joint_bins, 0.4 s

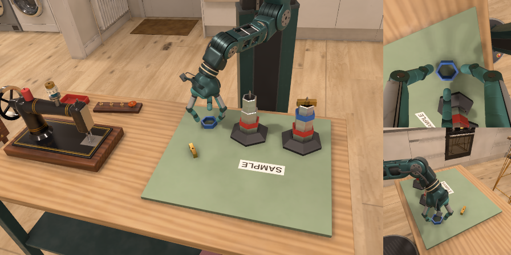R joints 46 -1 99 -17 -61 -153, 307 -276 56, 0 0 -100, -35 94 0, 63, tips 0 -40 152, 35 20 152, -34 20 152. Torso joints 795. Base. Camera 1161 -284 713, -77 -5 -64, 3 99 -11

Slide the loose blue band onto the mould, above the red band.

127 128 112 123 146 136 110 128 128 128 128 128 128 128 128 128 128 128 128 128
